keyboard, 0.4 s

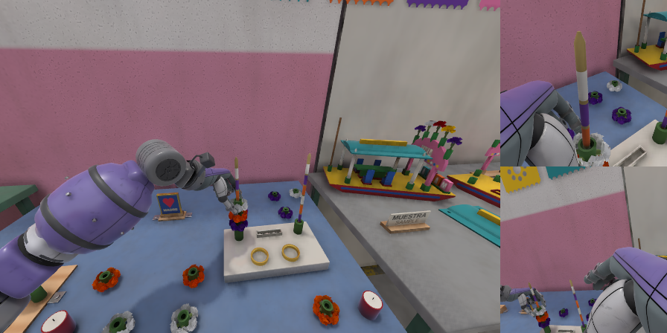R 344 40 136, -77 63 9, -5 -21 98, 96, tips 15 -12 123, 21 106 124, 4 106 125, -13 107 122. L -35 292 385, 50 87 -6, -16 3 -99, 26, tips 15 -18 124, 16 -74 125, 7 -45 65, -10 -42 57. Base. Head -6 26. Camera 448, 0 43 90, 100 0 0

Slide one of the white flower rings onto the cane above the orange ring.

L> f1 z11 thumb 0 8 0 index 0 -10 0 middle 0 1 3 ring 0 0 2
